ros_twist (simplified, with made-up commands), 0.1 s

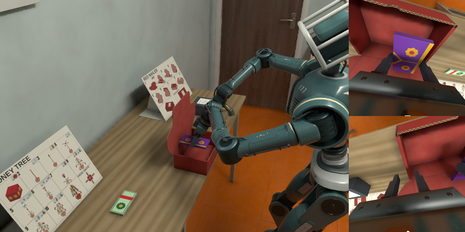R 546 -124 913, 39 1 -92, -1 100 0, 40. L 551 46 911, 41 0 -91, 0 100 0, 69. Base. Camera 129 1234 1763, 35 -79 -49, -92 -39 -3

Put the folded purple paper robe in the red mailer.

right_twist: {linear: {x: 0.000, y: 0.000, z: 0.000}, angular: {x: 0.00, y: 0.00, z: 0.00}}
right_gripper: {position: 0.040}
left_twist: {linear: {x: 0.000, y: 0.000, z: -0.166}, angular: {x: 0.00, y: 0.00, z: 0.00}}
left_gripper: {position: 0.065}
cmd_vel: {linear: {x: 0.000, y: 0.000}, angular: {z: 0.00}}
